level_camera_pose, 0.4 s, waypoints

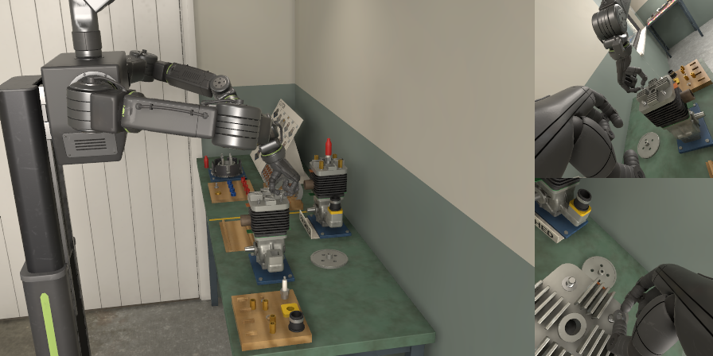R 30 553 1390, -24 97 -4, 96 24 17, 4, tips 14 27 90, 16 50 91, 5 37 55, -8 35 48, -18 35 44. L -83 463 1632, 17 95 -26, -51 31 80, 18, tips 14 -18 90, 14 -60 91, 5 -36 62, -8 -34 55, -18 -32 50. Base. Camera 776, -1 34 94, 100 2 0
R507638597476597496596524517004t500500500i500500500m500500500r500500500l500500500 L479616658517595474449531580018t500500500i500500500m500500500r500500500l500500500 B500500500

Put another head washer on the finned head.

R508639598476597496596524517000t501504498i501496498 Ll501500500
